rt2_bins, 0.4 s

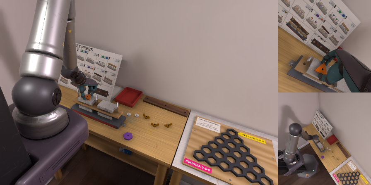R 438 151 111, 1 0 -100, 100 -3 1, 33, tips 15 21 124, 24 69 125, 6 69 125, -10 42 58, -22 42 52. Base. Camera -204 -398 700, 77 30 -56, 41 -91 8

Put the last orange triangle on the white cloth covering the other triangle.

0 128 128 129 128 128 128 160 128 121 129 128 132 129 128 132 129 128 128 128 128 128 128 128 128 128
